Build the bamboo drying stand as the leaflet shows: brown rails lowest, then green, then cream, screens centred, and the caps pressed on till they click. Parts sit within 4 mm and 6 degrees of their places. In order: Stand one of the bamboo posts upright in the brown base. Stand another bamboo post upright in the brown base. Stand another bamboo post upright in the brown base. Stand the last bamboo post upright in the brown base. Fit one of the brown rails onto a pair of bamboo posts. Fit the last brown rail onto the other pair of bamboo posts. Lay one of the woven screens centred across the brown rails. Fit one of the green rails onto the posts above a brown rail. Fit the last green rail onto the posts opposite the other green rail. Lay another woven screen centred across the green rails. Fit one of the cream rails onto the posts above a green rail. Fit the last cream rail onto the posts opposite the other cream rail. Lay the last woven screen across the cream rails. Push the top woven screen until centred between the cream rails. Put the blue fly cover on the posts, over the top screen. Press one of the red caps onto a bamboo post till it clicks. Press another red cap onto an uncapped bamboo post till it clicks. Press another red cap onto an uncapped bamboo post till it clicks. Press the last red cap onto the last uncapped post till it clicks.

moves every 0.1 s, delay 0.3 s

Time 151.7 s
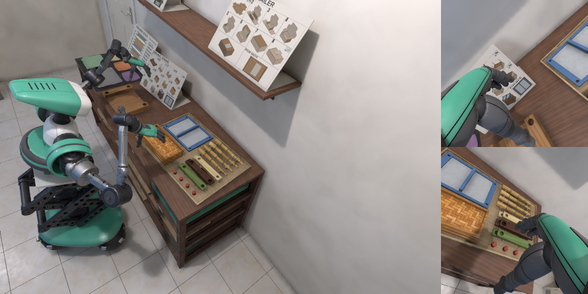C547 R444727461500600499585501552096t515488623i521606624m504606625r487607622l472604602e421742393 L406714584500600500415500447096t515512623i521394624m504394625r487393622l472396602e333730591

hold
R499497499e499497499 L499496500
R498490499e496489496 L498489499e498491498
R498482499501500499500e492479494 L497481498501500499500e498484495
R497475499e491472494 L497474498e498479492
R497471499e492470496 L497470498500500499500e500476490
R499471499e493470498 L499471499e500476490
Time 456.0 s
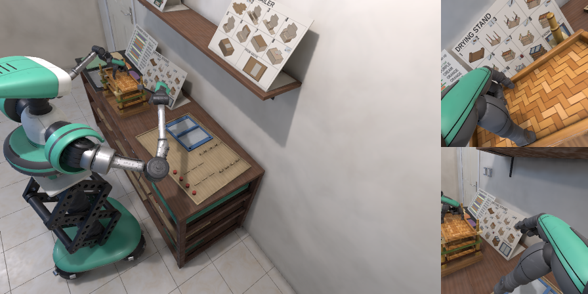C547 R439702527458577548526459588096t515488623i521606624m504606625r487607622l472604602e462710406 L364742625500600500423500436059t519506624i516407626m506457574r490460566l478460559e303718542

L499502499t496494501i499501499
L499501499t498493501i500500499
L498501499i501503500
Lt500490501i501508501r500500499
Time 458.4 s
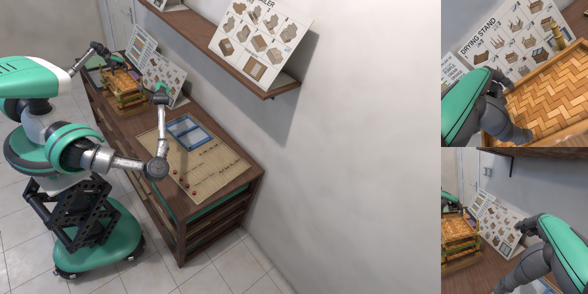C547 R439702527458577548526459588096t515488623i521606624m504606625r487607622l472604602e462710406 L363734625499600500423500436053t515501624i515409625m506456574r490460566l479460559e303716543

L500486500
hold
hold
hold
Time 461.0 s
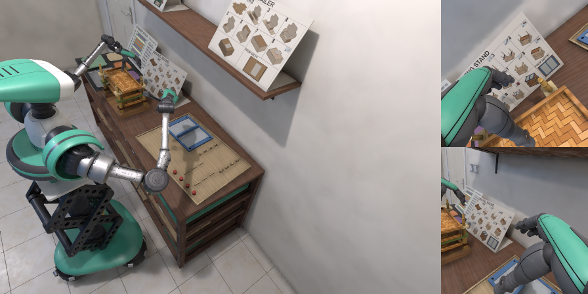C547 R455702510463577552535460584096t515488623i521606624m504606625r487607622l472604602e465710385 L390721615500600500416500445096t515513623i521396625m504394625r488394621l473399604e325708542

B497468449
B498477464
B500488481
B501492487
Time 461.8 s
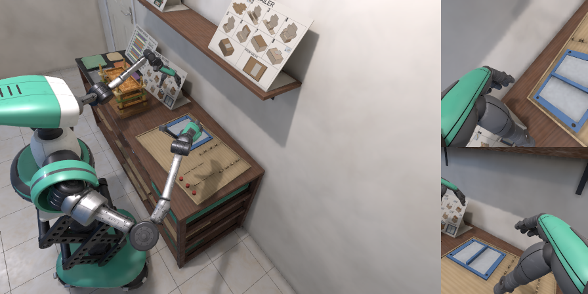C547 R487702458478576561556459572096t515488623i521606624m504606625r487607622l472604602e464710337 L452720577499600501405499469096t515513623i521396625m504394625r488393621l473399604e370708524

B511455430
B512455430
B511458434
B509464444
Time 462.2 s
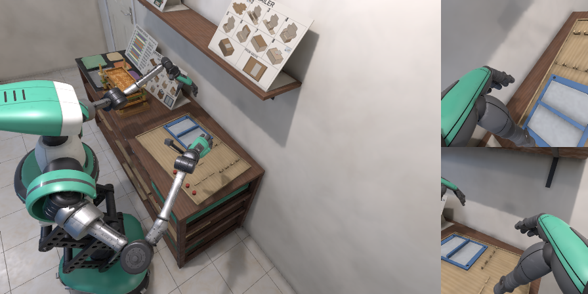C547 R502702431487577563566459563096t515488623i521606624m504606625r487607622l472604602e462710314 L485721554500600500402500483096t515513623i521396625m504394625r488393621l473399604e395708513

B507473457
B505484474
hold
hold
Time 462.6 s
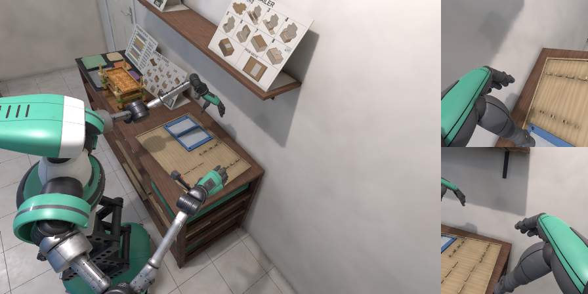C547 R516702395498577564575459551096t515488623i521606624m504606625r487607622l472604602e455710284 L519721519499600500400499499096t515513623i521396625m504394625r488393621l473399604e426708492

hold
hold
hold
hold
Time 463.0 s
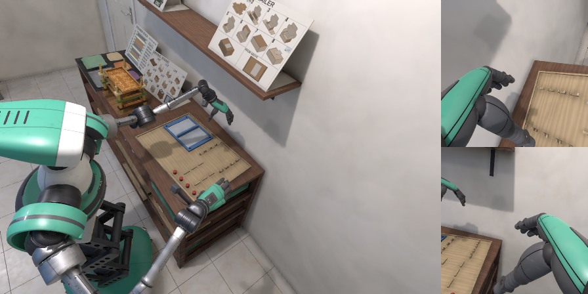C547 R519702381502576564579459546096t515488623i521606624m504606625r487607622l472604602e452710277 L530720504499600501400499506096t515513623i521396625m504394625r488393621l473399604e433708486

hold
hold
L497500504500497499500t500498501i500502501m500502500r500503500l500503502
L494499506499492499500t500492501i500508500m500508500r500509500l500508504
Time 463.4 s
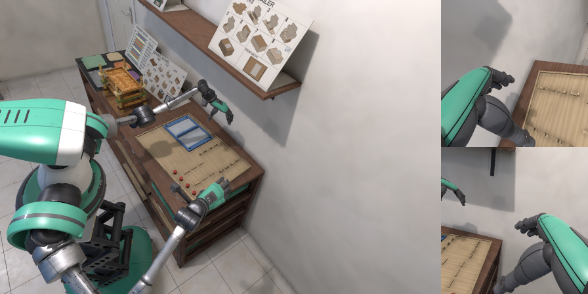C547 R519702381502577564579459547096t515488623i521606624m504606625r487607622l472604602e452710277 L529720505500600501400500506096t515513623i521396625m504394625r488393621l473399604e433708486

L490499510499487498500t500488501i500511500m500512500r500513500l500511505
L488499513499483498500t500486501i500511500m500512500r500513500l500510504
L486500515499481497500i500511500m500512500r500513500l500511502
L486500515498481497500i500513500m500512500r500513500l500512500
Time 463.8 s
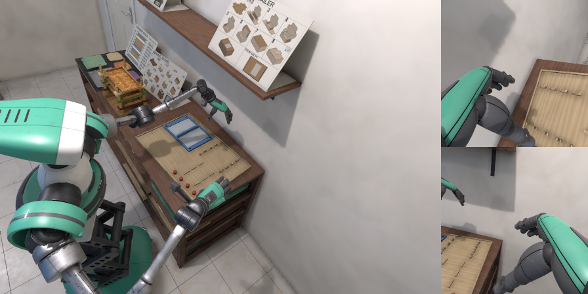C547 R518702382502577564578459547096t515488623i521606624m504606625r487607622l472604602e452710277 L528721506500600500400500501096t515511623i521399626m504396625r488397621l473402606e432709487

L486500516498481497500t500497498i500511500m500512500r500512500l500510499
L487500515499481498500t500492499i500512500m500512500r500512500l500508499
L487499515499481498500t500489500i500507500m500512500r500510500
L487499515498481498500t500488500i500505500m500505500r500505500
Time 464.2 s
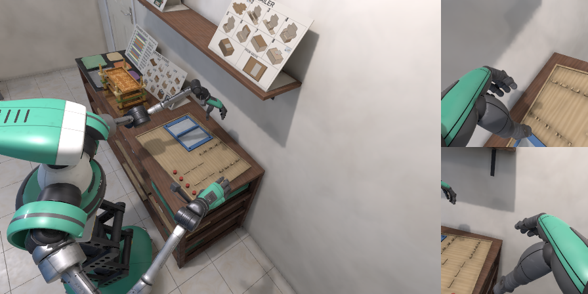C547 R518702382502577564578459547096t515488623i521606624m504606625r487607622l472604602e452710277 L523721512505600499403505475068t515496625i521415626m504412625r488414621l473418610e425714490

L486500516498480497500t500488500i500504500m500505500r500503500
L486500516499480497500t500498500m500501500
L486500515499481498500t501492499i500508499m500505499
L486499515499481498500t500497500i500501500m500502500
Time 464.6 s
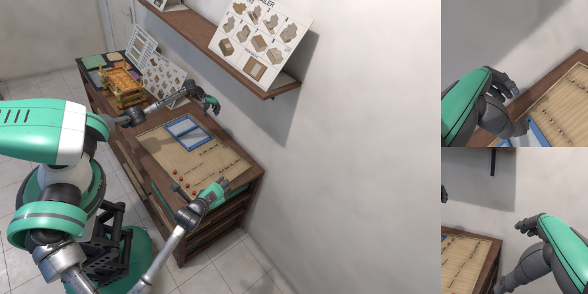C547 R518702382502577564579459547096t515488623i521606624m504606625r487607622l472604602e452710277 L518720519509600499414507449046t515486624i521426625m504426625r488427621l473425609e419716493

L487500515499481498500t500493499i500503499
L487500515499481497500t500500501i500497500
L487500516498480497500t500501500
L486500516498480497500
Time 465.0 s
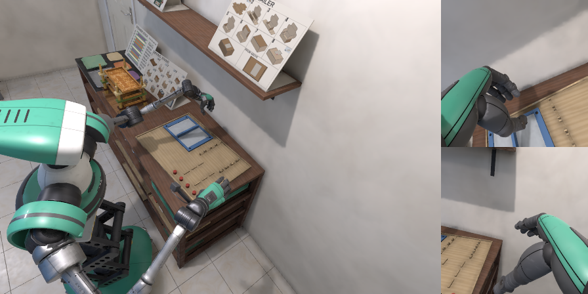C547 R518702382502577564578459547096t515488623i521606624m504606625r487607622l472604602e452710277 L512721525513599500432509427032t515478624i521432625m504429625r488428621l473426609e415718494

L486500515499481498500
L486500515499481498500
L487502515499480498500
L487505516499480497500
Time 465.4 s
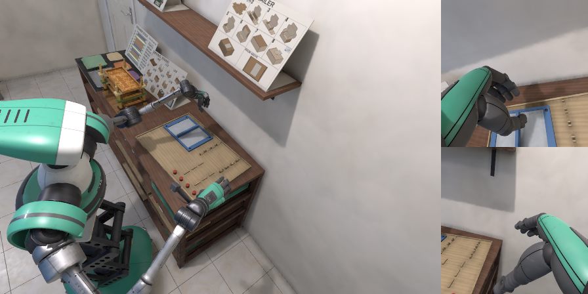C547 R518702382502577564578459547096t515488623i521606624m504606625r487607622l472604602e452710277 L506721531518598502455510411034t515477624i521429625m504429625r488428621l473426609e413719494

L487510515499481497500e497501501
L487515515498481497500
L487520516498481498500
L487524516498480498500
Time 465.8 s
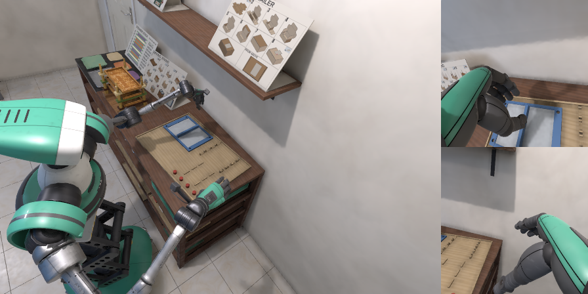C547 R518702382502577564578459547096t515488623i521606624m504606625r487607622l472604602e452710277 L501722538520598506482510402034t515478624i521429625m504429625r488428621l473426609e413720494

L487530515499480498500
L487535515499480497500
L487540516499481497500
L487543516499481497500
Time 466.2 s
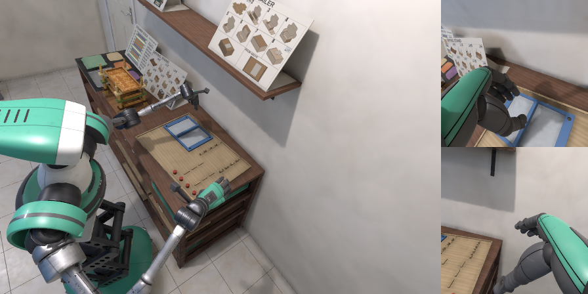C547 R518702382502577564578459547096t515488623i521606624m504606625r487607622l472604602e452710277 L496728543522597509506508400034t515478624i521429625m504429625r488428621l473426609e412722494

L487547515498480497500
L487548515498480497500
L487549516499480497500e505507493
L487547515499481498500
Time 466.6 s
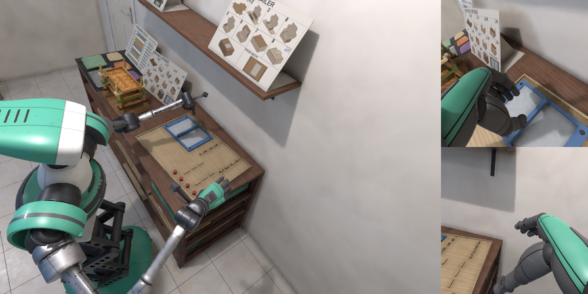C547 R518702382502577564579459547096t515488623i521606624m504606625r487607622l472604602e452710277 L490746551523596514537505407034t515478624i521429625m504429625r488428621l473426609e411727491

L490538512499485498500
L493526508499490498500
L496513504500494499500
hold
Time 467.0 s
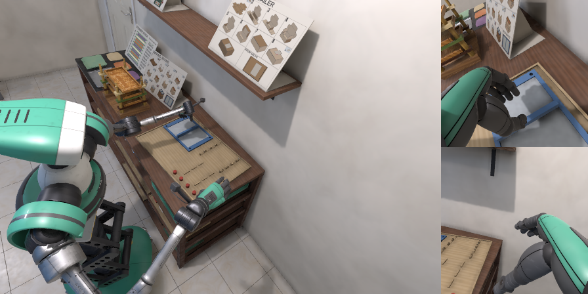C547 R518702382502577564579459547096t515488623i521606624m504606625r487607622l472604602e452710277 L484766557522596519562501421034t515478624i521429625m504429625r488428621l473426609e413730488

hold
hold
hold
hold
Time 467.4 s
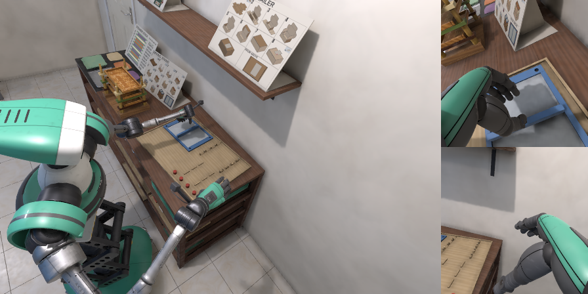C547 R518702382502577564578459547096t515488623i521606624m504606625r487607622l472604602e452710277 L482773559522596520569499428034t515478624i521429625m504429625r488428621l473426609e416730486

Lt500501501i500498501
Lt500508502i499490502m500508496r500506498l500502500
Lt500519502i497479502m501520479r500519487l503515496
Lt500526500i495471499m502526460r501530467l505529482
Lt500526497i495479497m501516459r502526453l506533460
Li497486496r502512460l504519460
Lt500509498m501502490r501502481l501506470
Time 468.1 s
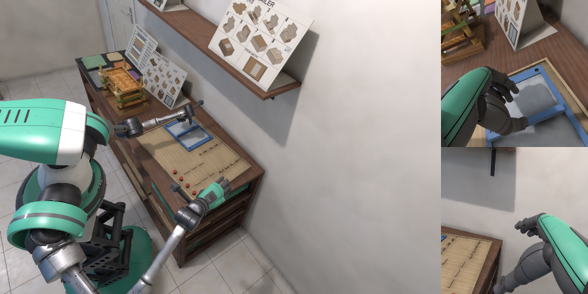C547 R518702382502577564578459547096t515488623i521606624m504606625r487607622l472604602e452710277 L482773559522596520569500428042t515486626i520419627m504438619r488436618l473430608e416730486

Lm501501497r500500496
Lm501501496r500500498l500500496
Ll500500498
Lr500500498
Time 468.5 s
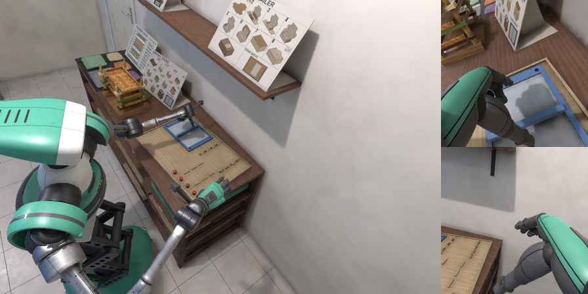C547 R518702382502577564578459547096t515488623i521606624m504606625r487607622l472604602e452710277 L482773559522596520569500428070t515511623i516398625m506455578r490460569l479461565e416730486

Lt500496501i499502500r500499498
L500492501501503502500t500491502i499505501
L501481502501506503500t500491501
L502466503502510506500i500500499
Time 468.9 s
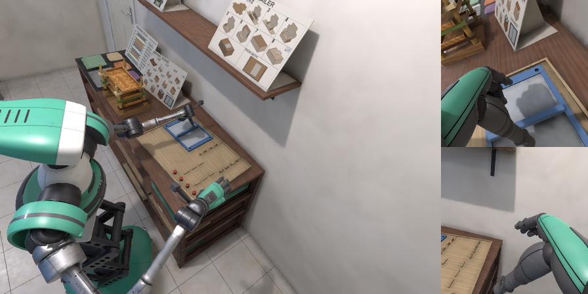C547 R518702382502577564578459547096t515488623i521606624m504606625r487607622l472604602e452710277 L482773559522596520569500428071t515512623i516397625m507456575r490460568l479461560e416730486

L503454504503514508500t500496500
L503447504504517509500t500495500
L503446505503518509500t500495500i500496498
L504448505503518510500t500495500
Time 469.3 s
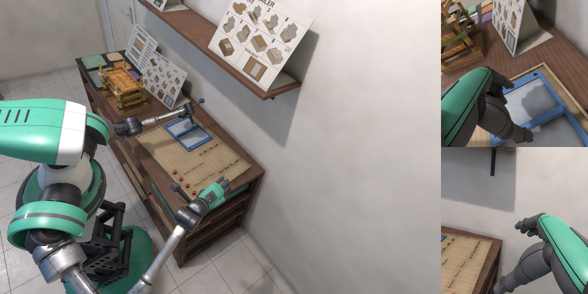C547 R518702382502577564579459547096t515488623i521606624m504606625r487607622l472604602e452710277 L483766560519596520563504423057t515503624i515406627m507456575r490459566l478461560e415729488

L504451504503517510500t500495500i500492498
L503456504504517509500t500495500e497481512
L503461505504517509500
L503467505504517509500t500496500i500496499
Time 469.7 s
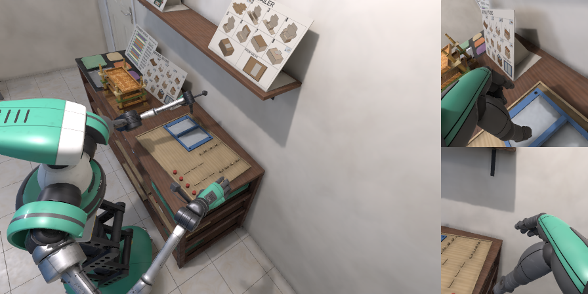C547 R518702382502577564578459547096t515488623i521606624m504606625r487607622l472604602e452710277 L484744562511597520541514410051t515497624i515407627m507456575r490459566l478461559e413722493

L504472504503517509500t500496500
L504478504503518509500t500496500
L503483505504517509500t500496500
L503489505504517509500t500497500
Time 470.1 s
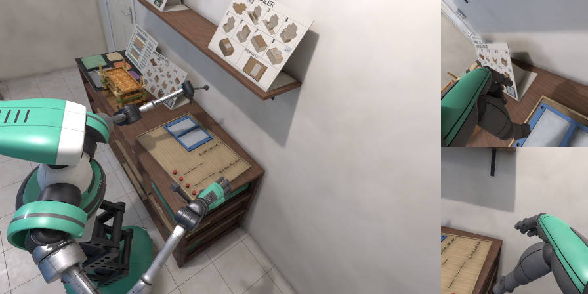C547 R518702382502577564578459547096t515488623i521606624m504606625r487607622l472604602e452710277 L485728564503597523516523404050t515492624i515400625m507456575r490459566l478461559e412715497

L503493504504517509500t500497500
L504497504503518509500
L503499504503517509500t500498500
L503500504503517509500t500498500
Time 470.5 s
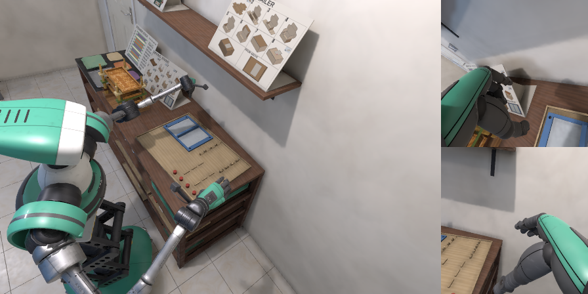C547 R518702382502577564579459547096t515488623i521606624m504606625r487607622l472604602e452710277 L486720566496596528489527404046t515488624i515398625m507456575r490459566l478461559e410712499

L503500504504517509500t500498500
L503500504504517509500t500498500
L503500504503517509500
L503499505503517509500t500501500i500502501
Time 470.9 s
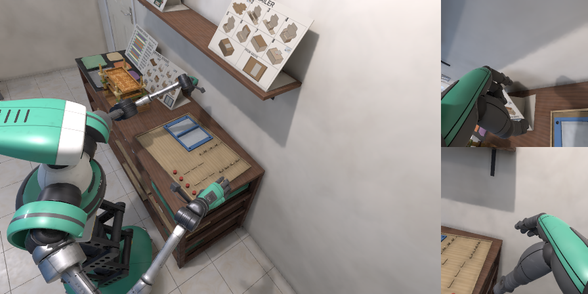C547 R518702382502577564579459547096t515488623i521606624m504606625r487607622l472604602e452710277 L487720568490594533462528412044t515486624i515398625m507456575r490459566l478461559e407711500

L503500504503518509500t500494499i500509502m500501498r500500498l500499499
L502500504504518509500t500499500i500503500m500501500r500501500l501500500
L502500504504517509500t500499500i500503500
L502500504503517509500t500499500i500501499r500500501l500500501
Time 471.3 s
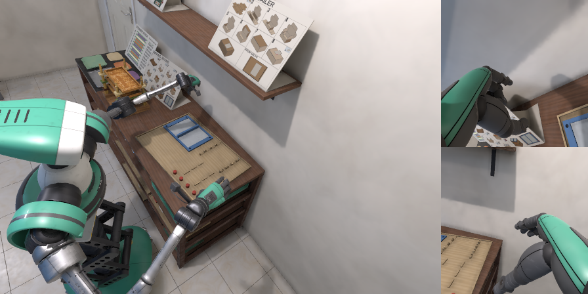C547 R518702382502577564578459547096t515488623i521606624m504606625r487607622l472604602e452710277 L488720570487591540438524425042t515484624i515399625m507456575r490459566l478461559e404709502

L503500504503517509500t500499500i500503500
L502500505504517509500i500504500
L503500505504517509500t500499500i500504500
L502499505503517509500
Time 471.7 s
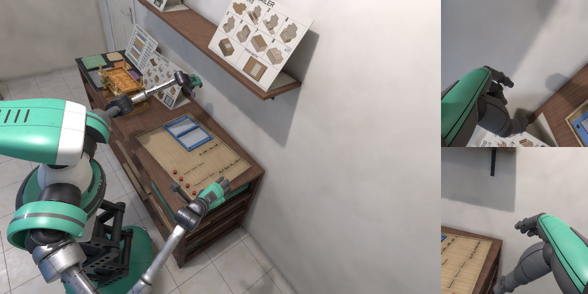C547 R518702382502577564578459547096t515488623i521606624m504606625r487607622l472604602e452710277 L489720572486587548419518444037t515482624i515404626m507457574r490460566l479461560e402707503

L502500504503517509500t500499500i500503500
L502500503503514507500t500499500i500504500
L501500503502510505500t500499500
L501499501501506503500t500498500i500504500
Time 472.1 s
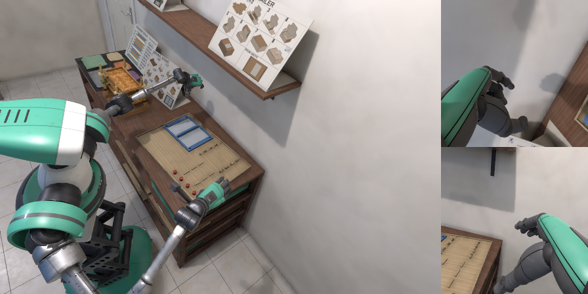C547 R518702382502577564578459547096t515488623i521606624m504606625r487607622l472604602e452710277 L490720575487583555407509463033t515481624i515409626m507457574r490460566l478461560e403705503

Lt500503500i500504500
L500500500i500504500
Li500504500
Li500504500
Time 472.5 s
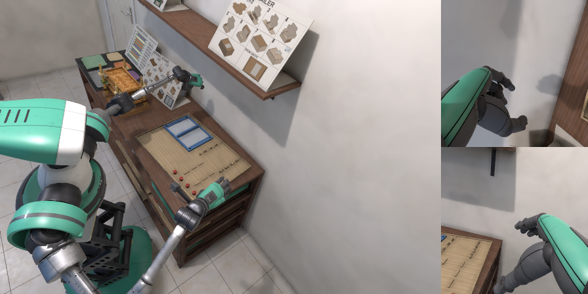C547 R518702382502577564578459547096t515488623i521606624m504606625r487607622l472604602e452710277 L491719576489580559402500482030t515480624i515413626m507457574r490460566l478461560e404704503

Lt500501500i500504500
Li500505500
Lt500501500i500505500 B500498505
Li500505500 B501495516
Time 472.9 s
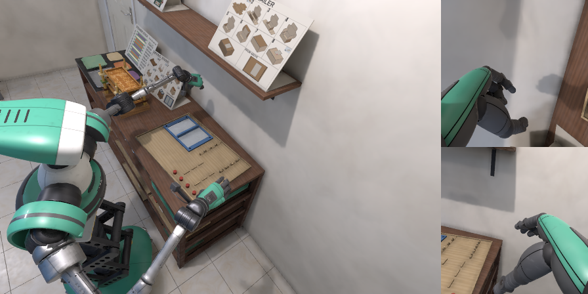C547 R518702382502577564578459547096t515488623i521606624m504606625r487607622l472604602e452710277 L491720576489580559402500482030t515483624i515419626m507457574r490460566l478461560e404704503

Li500506500 B503492531
Li500506500 B504489545
Li500506500 B505486558
Li500506500 B505483567
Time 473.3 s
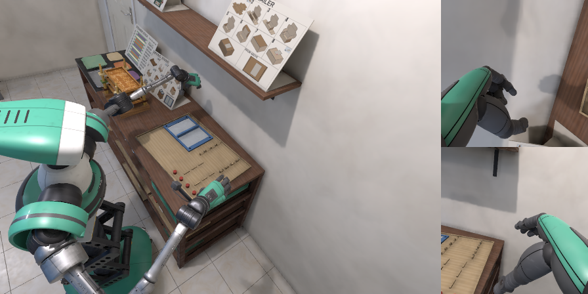C547 R518702385500577564577459549096t515488623i521606624m504606625r487607622l472604602e454710278 L485720578487580559402500479028t515484624i515425626m507457574r490460566l478461560e402704503

Li500506500 B506481574
Li500506500 B506481577
Li500506500 B507481577
Li500507500 B506482572
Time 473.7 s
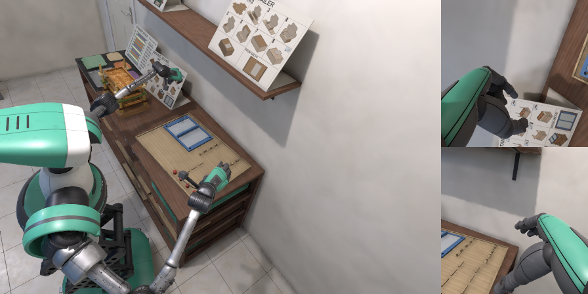C547 R518702402489577563568459561096t515488623i521606624m504606625r487607622l472604602e472710285 L453720587478580556407500463025t515484624i515432626m507457574r490460566l478461560e385704499

Li501507500 B505483565
Li501507499 B504486555
Li501507499 B504490543
Li501506500 B502494528
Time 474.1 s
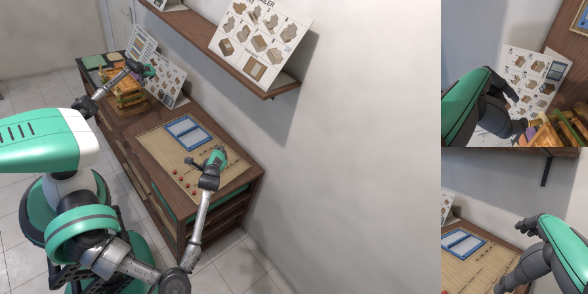C547 R514702422476577559553459574096t515488623i521606624m504606625r487607622l472604602e494710298 L411720589466580550417500444021t515484624i515440626m507457574r490460566l478461560e363704488

B501497513
Lt501492499i501504498r500500499
Lt501482497i502513494m500500497r500500497l501500498
Lt500493500i500501500m500499500r500500499l501500500
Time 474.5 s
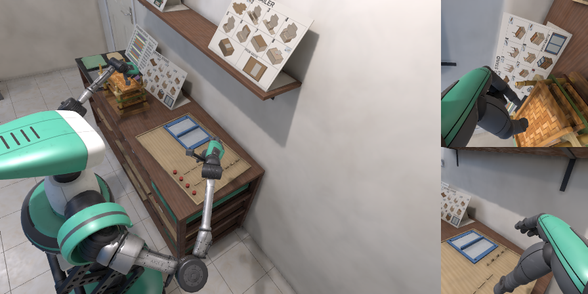C547 R511702432470577557545459579096t515488623i521606624m504606625r487607622l472604602e505710308 L391719587461580546423500436017t515484624i516446626m507457574r490460566l478461560e351704480

Lt499497501r500500501
Lt499499502l500500501
Lt500496501r500500501
Lt500493500
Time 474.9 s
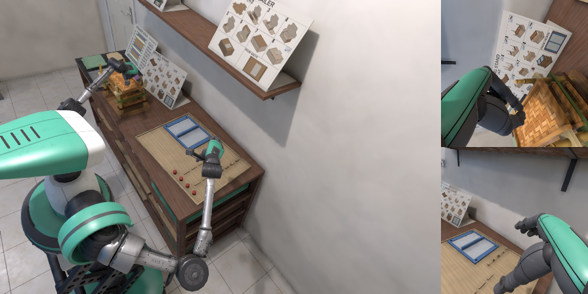C547 R510702432469577556545459580096t515488623i521606624m504606625r487607622l472604602e506710309 L389720587461580546424500435000t516472623i518459622m507457573r490460565l479461559e350704480

Lt500492500
Lt500493500
Lt500494500
L501504500t500494500
